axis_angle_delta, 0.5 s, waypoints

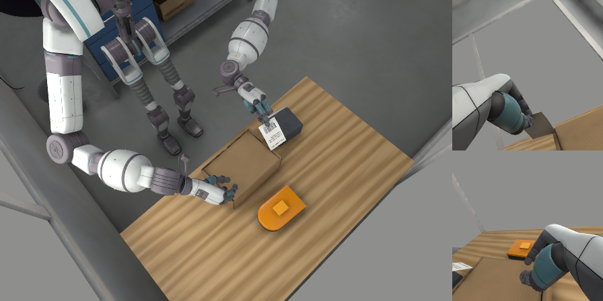R 770 -159 154, 2 71 -71, 100 0 3, 5, tips 22 40 153, 24 76 155, 9 54 93. L 694 105 191, 80 -13 -58, -59 -5 -81, 0, tips 21 -50 153, 25 -67 154, 9 -55 81. Base. Camera 1055 -359 1287, -32 23 -92, 68 73 -5

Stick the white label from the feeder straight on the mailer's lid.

right position: 0.0 0.0 0.0; rotation: 0.53 -0.85 -0.01 0.1; gripper: 0.5; thumb: 0.0 -0.1 0.0; index: 0.0 0.0 0.0; middle: 0.0 0.1 0.0
left position: -0.4 -12.6 0.5; rotation: -0.68 -0.50 0.54 6.3; thumb: 0.0 -0.3 -0.2; index: 0.0 0.3 -0.1; middle: 0.0 0.1 0.0
base: 0.0 0.0 0.0
